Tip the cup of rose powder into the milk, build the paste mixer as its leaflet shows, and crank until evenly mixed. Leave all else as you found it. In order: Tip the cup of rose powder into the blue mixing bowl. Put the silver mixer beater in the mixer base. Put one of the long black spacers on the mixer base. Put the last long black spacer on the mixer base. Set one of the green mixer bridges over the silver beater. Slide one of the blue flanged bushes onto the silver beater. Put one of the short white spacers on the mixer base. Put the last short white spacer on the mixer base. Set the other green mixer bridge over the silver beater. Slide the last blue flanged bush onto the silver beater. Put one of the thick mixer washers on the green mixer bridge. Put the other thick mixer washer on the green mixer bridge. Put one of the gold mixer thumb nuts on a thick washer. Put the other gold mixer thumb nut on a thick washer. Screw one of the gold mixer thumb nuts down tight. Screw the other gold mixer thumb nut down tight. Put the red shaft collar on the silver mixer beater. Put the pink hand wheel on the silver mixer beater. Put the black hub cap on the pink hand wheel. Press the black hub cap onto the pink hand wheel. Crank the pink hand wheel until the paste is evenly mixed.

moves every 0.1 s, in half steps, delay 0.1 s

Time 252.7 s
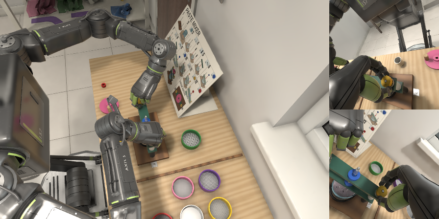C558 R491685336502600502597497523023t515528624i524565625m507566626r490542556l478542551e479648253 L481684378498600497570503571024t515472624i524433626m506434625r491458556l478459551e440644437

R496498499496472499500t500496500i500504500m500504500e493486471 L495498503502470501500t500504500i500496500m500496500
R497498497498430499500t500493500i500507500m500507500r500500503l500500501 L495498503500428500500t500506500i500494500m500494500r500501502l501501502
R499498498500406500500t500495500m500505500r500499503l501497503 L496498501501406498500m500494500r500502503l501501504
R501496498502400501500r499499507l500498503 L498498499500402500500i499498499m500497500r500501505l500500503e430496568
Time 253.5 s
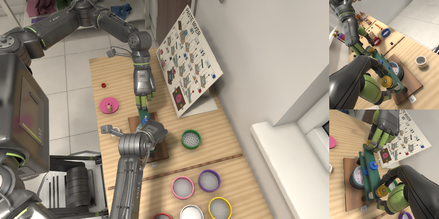C558 R491685336501600503528497596038t515520624i523573625m506573626r490540564l479538557e472644237 L481684378502600498473503596038t515479624i523427625m506427625r490460564l478460557e421642454

R500498500502420501500 L497498497500420500500r500500502l500500501
R498498499502420501500r500501501l500501501e519500530 L497498497498422499500l500501501
R500498500500420500500 L494498498500422500500e493520502
R500496500501416498500l500501501 L496498499500416500500e511548489
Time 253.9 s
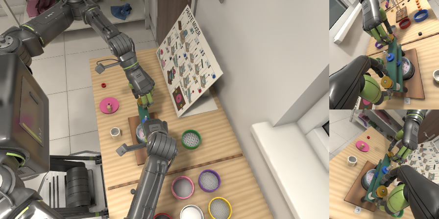C558 R491685336499600504476496597038t515520624i523573625m506573626r490540566l479539559e474645241 L480684378503600499428503570038t515479624i523427625m506427625r490460565l478460559e416639457

R498498501500410500500 L500498500500410500500l501501501
R498500501500404500500 L501498498501402498500
R498498501501398498500t500502501i500497500m500497500 L501498498501398498500t500498500i500501500m500502500
R498498499501406498500t500511501i500489500m500488500e526488590 L501498498500406500500t500489500i500511500m500512500
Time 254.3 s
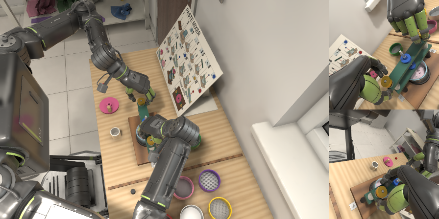C558 R491685336496600503413496550037t515521624i523573625m506573626r490540566l479539559e482646261 L480684378505600500400505497037t515479624i523427625m506427625r490460566l479461560e427647449

R500498500498422499500t500503500i500497500m500497500 L499498498502420501500e567500441
R498496499498450499500t501509498i500495499m500495498r500500499l500500499 L498498499502448501500t500499500i500499500m500501500e544490460
Rt501516496i499492498m499492497r500500497l500500497 L498498499t501494498i500499499m500501498r500499499l500500499
Rt502519495i499490498m499490497 L496498499502496501500t503485496i499503499m500505497r500500497l500500497
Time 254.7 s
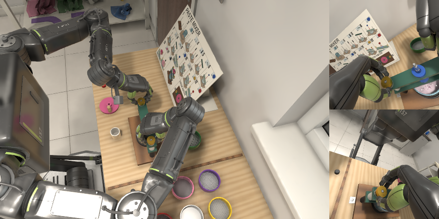C558 R491685336495600501401495513025t515527624i524566625m506567625r490540566l479539559e485644271 L481684378505600501409505459026t514474624i524432625m506433626r490460566l479461560e436646441

Rt501515496i499493498m500493498r500500497l501501497 Lt503481494i499508498m500508496l501500497
R498498499r500500497 Lt502484495m500507497r500500497
R498498499500520500500l501501498 L500498500500520500500t501488497i499506499m500507498r500500497l501499497
R498498499500548500500r500500497l500500498 L500496500500550500500t501486497i499507499m500507498
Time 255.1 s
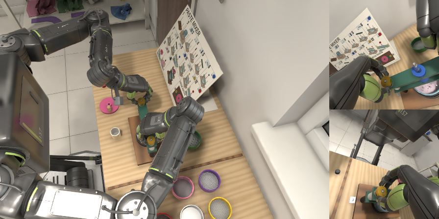C558 R491685336496600501402496519023t515528624i523565625m506565625r490540561l479540555e484644270 L480684378505600501407505464022t515471624i523434625m506435624r490460562l479461556e435646442

R497498497501576498500 L499496502500576500500t501483495i499507498m500508497r500500497l500500498
R497500497501594498500r500501497l500500498 L498498501500594500500t501486496i500505498m500506498r500499497l500500498e423488564
R499498498502596501500t502515496l500501498 L498498499500596500500t501484495i500506498m500506498l500500498
R499498498502590501500t503517495i499493498m499492497r500501498e470494419 L498498499500590500500t501483495i499507498m500507497r500499498l500499498e447478536
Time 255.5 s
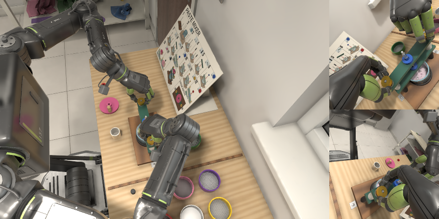C558 R491685336498600503433496574022t514528624i524565625m506566625r490541558l479541552e480646253 L480684378504600500404504528022t515471624i524434625m506435625r490460558l479460553e421644454

R499500498500586500500t503520494i499492498m499490496r500501498l500501499 L498498499500586500500t501481494i499509498m500509497
R499498498500584500500t503516495i499493498m500492497l500501499 L500498500498584499500r500499499l500499499
R499498498502582501500r499501499 L500496500498582499500l500499499
R498498499502580501500t503515496r499501499 L500496500501580498500r499499499
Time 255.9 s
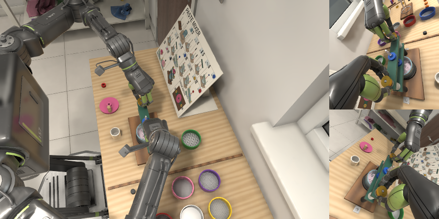C558 R491685336500600504491496600022t514528624i524565625m506566625r490542556l478542551e473643239 L481684378503600498439503580022t515471624i524434625m506434625r490459557l478459551e417641457

R496498499500578500500t503517495i499492498m500491497 L499498498501580498500e527504484
R496500499500578500500t502514496i499493498m500493497e495502495 L498498499500580500500t501486496i498507498m499508497r499499499l500499499
R496500499499582502500t503516496i498492498m499491497e505522514 L498498499500582500500r500498499
R496498499499588502500t503518495i498491498m499490497 L498498499500586500500t500488497i499506499m500506498
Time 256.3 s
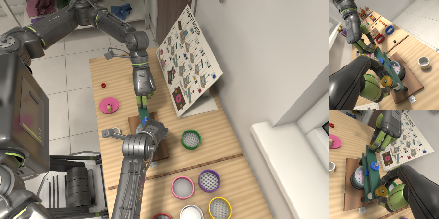C558 R491685336501600503542496591022t514529624i524565625m507566625r490543556l478542551e471642237 L481684378502600497488503599022t515471624i524434625m506435625r490458556l478458551e422642453

R498498501498592499500t504520494i498490497m499489496 L498498499500592500500
R498500501498600499500 L498498499500598500500e572498432
R498498501500598500500t501510497i499495498m500495498 L498498499500596500500t500494498i499503499m500503499
R498498501498584499500t499500500i500501500m500501500 L498498499501582498500t501500500i500499500m499500500
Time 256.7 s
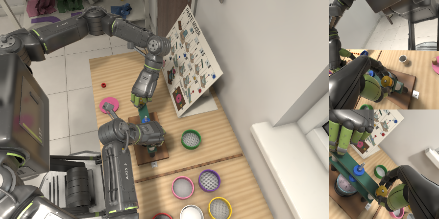C558 R491685336503600502594497533022t515529624i524565625m506566625r490543556l478542551e479647252 L481684378498600497563504578023t515472624i524434625m506434625r490457555l478458550e439644438

Rt500498500i500503500m500503500e520492551 Lt500502500i500497500m499498500
R496498499498482499500t500497500i500505500m500504500 L498498501502482501500t500504500i500496500m500496500
R497498497498436499500t501494500i500507500m500507500r500499502l500499501 L495498503502436501500t499506500i500494500m500493500r500502502l500501501e463502546
R499500498499410502500t501494500i500505500m500505500r501497503l501498505 L496498501500410500500i500497500m501495500r500501503l501502505
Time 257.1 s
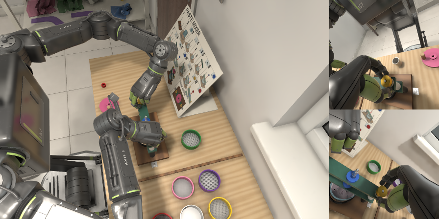C558 R491685336503600501593497537032t514524624i524571625m506571625r490542556l478542551e479645251 L481684378499600498559503581032t515476624i524429625m505430625r490457556l478458550e438644439

R499498498500402500500r500498506l500499503 L496498499500402500500r500502506l500502504e432496569
R501498498502406501500m501500500r500499504l501499505 L498498499500406500500r500501504l501502506
R501496498502412501500r500500503l501499504 L498498499499412498500t500501500r500503504l500500503
R502496501502416501500r500500502 L498498499499418498500r500502503l500499503
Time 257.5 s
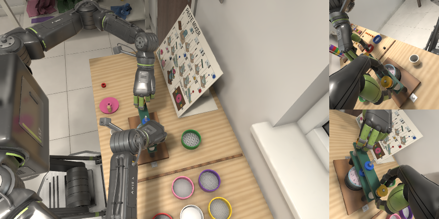C558 R491685336501600502547498588038t515520624i524573625m506573625r490540562l479540557e472643237 L481684378501600498492502600037t515479624i524427625m506427625r490460562l478461557e424643452

R502496501502420501500r500500502l500499502 L496496501498420499500r500501503l500500502
R502498501502420501500r500500502 L496496499498420499500
R500498500502420499500r500500502l500500501e516502525 L496498499500420500500
R498498499502420499500r500500502 L497498497500422500500r500499501l501500501e493504504
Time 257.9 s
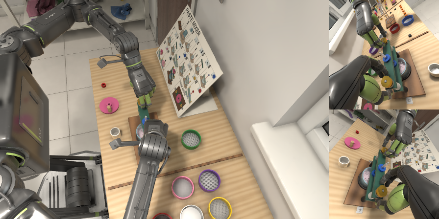C558 R491685336499600503495497600038t515520624i524573625m507573625r490540564l478539559e473644239 L481684378503600498443503582037t515479624i524427625m506427625r490461565l478461559e417640456

R498498499500420500500 L497500497500420500500r500499501e508524494
R498498501500416500500 L498500499500416500500i500499500r500499501
R499498502500412500500 L500496500498412499500
R499498502500404500500e532498589 L501498498498404499500
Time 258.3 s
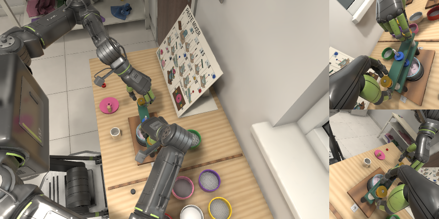C558 R491685336497600503431496572038t515520624i524573625m507573625r490540566l478539559e480646254 L480684378504600500403504525037t515479624i524427625m506427625r490460566l479460560e421643454

R498498501501402498500t500508500i500493500m500492500 L501498498500402500500t500492500i500509500m500508500
R498498499501414498500t500512500i500489500m500489500 L499498498502414501500t500497500i500502500m500502500
R498498499498444499500t500502500i500498500m500499500 L498498499502442501500t500499500i500502500m500501500
R498498499498500499500t500506499i500499500m499498499r500501499l500500499 L498498499502498501500t500497500i500505500m500505500
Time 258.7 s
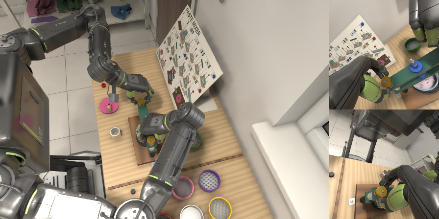C558 R491685336495600502403495523025t516526625i524566625m507566626r490540566l478539559e484645268 L481684378505600501405505469029t515475624i524431625m506431625r490460566l479460560e432645445

R496500499499552498500t500513496i499496498m499494497r500500497l501500497e491498450 L496500499502552501500i500505500m500505500
R497498497501586498500t501517495i499493498m500492497 L496498501502586501500t500496500i500506500m500505500
R497498497500598500500r500500497l501501497 L496498501500598500500t500495499i499502499m500502499e424486559
R497498497500596500500t503516495i499494498m500493497r500500497 L498498501500596500500t500488497i499507498m500506497r500500497l500500498e436476547
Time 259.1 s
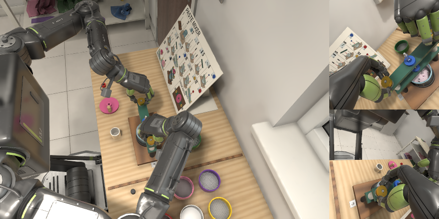C558 R491685336497600502427496568022t514529624i524566625m506566625r490540563l479539556e481645255 L481684378504600501402504519024t515473624i524434626m506434626r490460566l479460560e423643453

R496496499502590501500t504517495i499493498m499492497r500500497l500500498 L498498501500590500500t501480494i498511497m500510496
R496496499502584501500r500500497l500500498 L498498499498584499500i498511497m500510496r500500497l501500497
R496498499502582501500t504519494i499491498m500490497l500500498e471484445 L500496500498580499500t501481494i498512496m499512496r500500497
R496498499501580498500r500501497l500501498 L499496502498578499500r500500497l501500498
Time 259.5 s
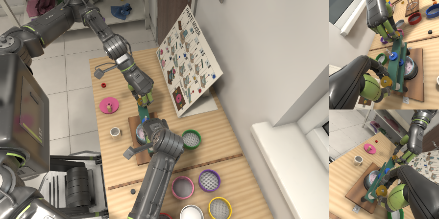C558 R491685336499600503483496598022t514529624i524566625m506566625r490540559l479540554e474643241 L481685378503600499433503574022t515472624i524435625m506435625r490460562l479460557e417641457

R496496501501578498500 L499496502498578499500r500500497l500500498
R496498501500578500500 L499496502500578500500t501480494r500500497l500500498e535506478
R496498501500580500500r500501499l500501499e498516499 L500496500500580500500
R496498501500584500500 L500498500500584500500r500499498l500499498
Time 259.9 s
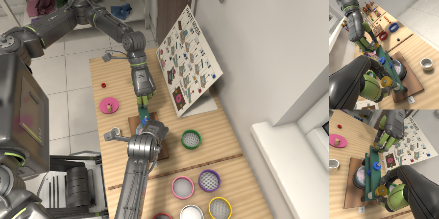C558 R491685336501600502541497591022t514529624i524566625m506566625r490541557l478541552e472642237 L481685378502600498487503599022t515472624i524435625m505435625r490460559l479460554e423642452

R495498503501588498500 L499498502500586500500
R495498503501596498500t504518494i498490497r499501499l500500499 L499498502500594500500e568504439
R495496503500602500500t503515496i498492498m500492497 L499498502500600500500t501484495i499509497m501508496r500499499l500500499
R497496503500592500500t501506499i499497499m500497499r500501500 L500498500500590500500t500494499i500503499m500503499r500500499
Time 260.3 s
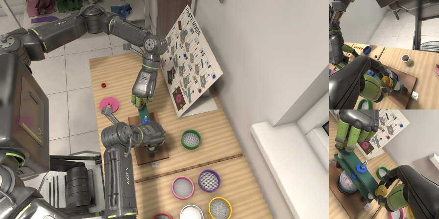C558 R491685336502600502586497551022t515529624i524566625m506566625r490542556l478542551e476645244 L481685378499600497546503589022t515472624i524435625m505435625r491459558l479459553e433644444

R497496503499574498500t500499500i500501500m500501500r501499501l500500501e530502582 L500498500501574498500t500501500i500499500m500499500r500500501l500500501e545490446
R496496501499544498500t500498500i501503500m500503500 L498498501501544498500t500503500i499497500m499498500l500500501
Rt500496500i501505500m500505500 L498498501t499505500i499496500m500496500
R498498501t501494500i500507500m500506500r500500503l500500501 L498498501502502501500t499507500i500493500m500493500r500500502l500500502
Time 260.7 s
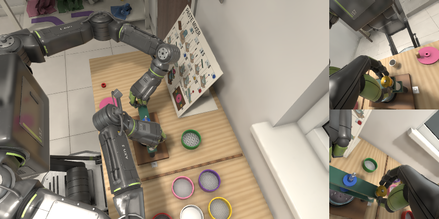C558 R491685336503600501600497508027t514527624i525568625m506568625r491541557l478542552e482646259 L481685378498600497580503560027t516474624i524432625m505433626r491459558l478459553e443643433

Ri499504500m500504500r499499504l501497503 L498498499t499505500i500495500m501493500r500501504
Rl501499503 L498498499500500500500m501497500
R498498499500502500500r500499505l501498504 Lr500502503l500500502
R498498499500488500500r500500504l501498503 L498498501500486500500r499500502
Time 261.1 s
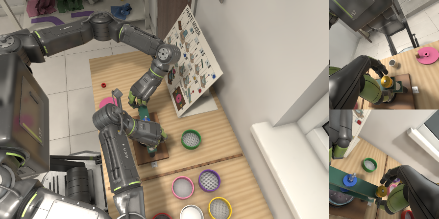C558 R491685336503600500600497508037t515521624i524573625m506573625r490540562l479540555e482646260 L481684378498600498580503560038t515480624i524427625m506426626r491461562l478459555e443643432

R498498499500460500500r500501503l501499503e487488455 L498498499500460500500r499499504l501501504
R499498498500432500500r500500502l500500502 L496498499501432498500
R497498497500410500500 L496498501501410498500l500500501e443502566
R497498497500402500500r500500501 L496498501500404500500l500501501
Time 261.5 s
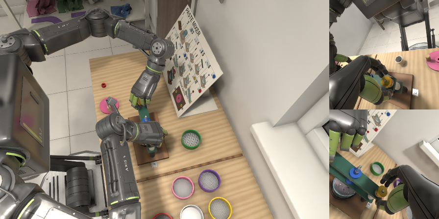C558 R491685336502600501590498544037t515521624i524573625m506573625r490540565l479538558e479644251 L481685378500600498552502585038t515480624i524427625m506427626r490460566l479460559e438644438

R499498498502408501500l500501501e465484437 L496496499498408499500
R502498499502414501500 L498498499498414499500
R502496499502416501500 L498498501498418499500
R502498499502418501500 L498498499498418499500e451478535
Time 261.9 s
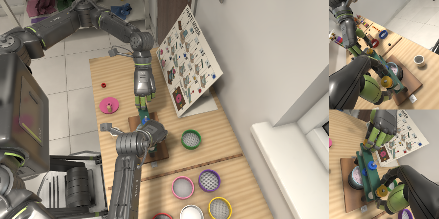C558 R491685336501600502541498591037t515521624i524573625m506573625r490540566l479539559e472641238 L481685378501600498486503599038t515480624i524427625m506427626r490460566l479461560e425643451

R502498501502420499500 L496496499500420500500
R498498499502422501500e515506523 L496496499500424500500
R498498499502424501500 L497498497500424500500e491510504
R500496500500420500500 L497500497500420500500e503544497
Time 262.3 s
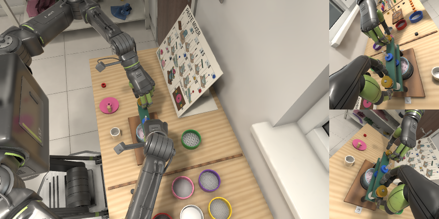C558 R491685336499600504476496597037t515521624i524573625m506573625r490540566l479539560e475642242 L480684378503600499428503569039t515480624i524427625m506427626r490460566l479461560e416639457

R498498501500414500500 L498500499500414500500e521544485
R498498501500408500500 L500498500500408500500
R498498501501400498500 L501496498501400498500
R498498501501400498500t500507500i500493500m500492500e529494595 L501498498501400498500t500492500i500508500m500509500
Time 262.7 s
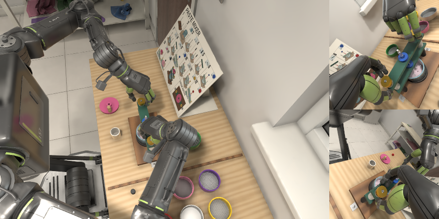C558 R491685336497600503419496558037t515521624i524573625m506573625r490540566l479539560e482645258 L480684378504600500400504507038t515480624i524427625m506427626r490460566l479461560e425646451

R498498499500414500500t500511500i500489500m500489500 L501498498500412500500t500497500i500502500m500502499
R498498499498442499500t500507500i500493500m500496500 L498498499502442501500t500499500i500502500m500502499e552490452
R498500499499500498500t500504499i500501500m500500499r500500499 L496498499502500501500t500496500i500505500m500506500
R497500497499554498500t500512496i499498498m500496497r500500497l500500497e491500450 L498498501502552501500t500496500i500505500m500504500
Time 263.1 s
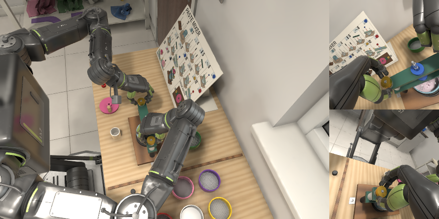C558 R491685336496600501402495520025t516526625i524566625m506566625r490540566l479539560e484643270 L481684378505600501406505466031t515476624i524430625m506431625r490460566l479461560e434646442

R497500497500586500500t501517495i499494498m499492497l501500497 L498498501502584501500t500495500i500506500m500505500
R496498499500598500500t503516495r500500497 L496498501500598500500t500495499i500502499m500502499
R496498499500598500500t503517495r500500497l501501498e467496413 L496498501500598500500t500487497i499506498m500506498r500500497l500499498e436488545
R496498499502592501500i499494498l500500498 L498498501500592500500t501480494i498510497m500510496l501500497
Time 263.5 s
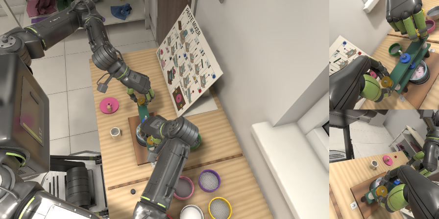C558 R491685336498600502440497580022t514529623i524566625m506566624r490540562l479540556e479643250 L480684378504600500407504536024t516472624i524434625m506434626r490460566l478461559e419643455

R496498499502588501500t503518495i499491498m500490497r500500497l500500498 L500498500498586499500t501481494i498511497m500512496r500500497l501499497
R496498499502584501500l500500498 L500498500498584499500t501480493i498513496m499513495r500500497l501499498
R498498499501580498500r500501497l500501498e476476456 L500496500498582499500r500500497l501500498
R498498499501580498500 L500496500498580499500t501480494i499512497r500500497l500500498e522504487
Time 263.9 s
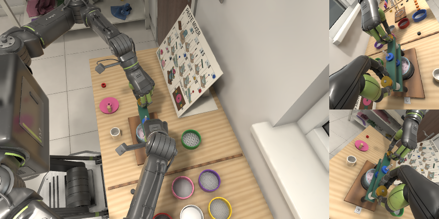C558 R491685336499600503493497600022t514529624i524565625m506566625r490540559l479540554e474642240 L481685378503600498441503581022t515471624i524435625m506435625r490460562l479460556e416642457

R496498499500578500500i498492498r500501498l500501498e491494487 L500498500500578500500r500500497l500500498
R496500501500580500500t503513496i498494498m500493497e501528504 L499498502500580500500
R496500501500588500500t503515496i498493498m500491497r499501499e510556523 L499498502500586500500r500499497l500499498
R498498501500594500500t503518494i499491497m500490496r499501499l500501499 L500498500501592498500
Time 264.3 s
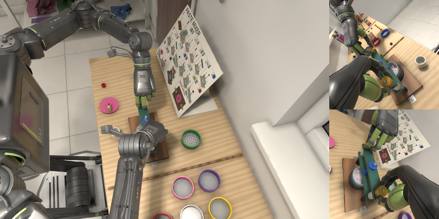C558 R491685336502600503558497581022t515529624i523566625m506566625r490541557l478541552e473644239 L481685378500600497506503600021t515472624i525435626m505435625r490460559l478460553e427645449

R498498501500600500500 L500498500501600498500e571500434
R496498501500600500500t502512497i499494499m500494498 L499498502500598500500t500487496i498507498m500507497l500500499
R498498501500588500500t500503500i499499500m500499500l500499500e536504590 L499498502500586500500t500497499i500502499m500502499r500500501l500500501
R498498501498558499500t500499500i499502500m500502500r500500501e526488565 L498498501501558498500t500501500i500498500m500499500
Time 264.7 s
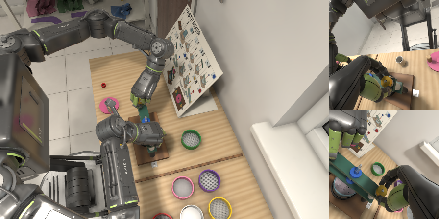C558 R491685336503600502595497530022t515529624i524566625m506566625r490542556l478542551e478647250 L481685378498600497565504576022t515472624i524435626m505435625r490459557l478459552e438645439

R498498501496500499500t500497500i500504500m500504500 L498498501502500499500t500503500i500497500m500497500l500500501
R496498499498448499500t501495500i500506500m500506500r500499501l501500501 L498498501502448501500t500506500i500493500m500494500r500500501e472502536
R497498497499416502500t500494500m500505500r500500502l501498503 L498498499500416500500t499507500i499492500m501492500r500500503l500500502
R499500498499402502500r500499506l501498505 L496498499500402500500t500505500i499496500m501495500r500500504l501502505e434500569
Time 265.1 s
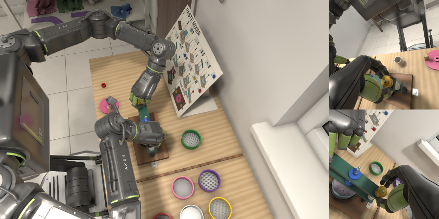C558 R491685336502600501587498549034t515523624i523572625m506572625r490541558l478540552e477645247 L481685378499600497548503588035t515478624i524427626m505428626r490459559l478459554e436645441

R501498498500406500500l500499503 L496498499500406500500t500502500m501498500r500500504
R501496498502412499500t500499500r500500504l500500502e474486458 L496498499501412498500m500501500r500499503
R500496500502416501500r500500502l500500502 L496498499499416498500r500500502l500500502
R502496501502418501500r500500502 L498498501498418499500r500500502
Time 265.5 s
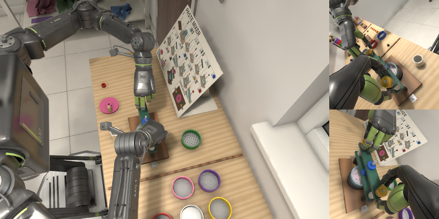C558 R491685336501600502544498590037t515521624i523573625m506573625r490541563l478539556e472643238 L481685378502600498489502599038t515480624i524426626m506427626r490459564l479461558e425644451

R500498500502418501500r500500502l501500502 L498498499498420499500
R500498500502420501500l501500502 L496498499500422500500r500501501
R500498500502422501500e522506535 L495498497500422500500r500501501e488500505
R498498499502420501500r500499501l500500501 L497498497500420500500e503520497
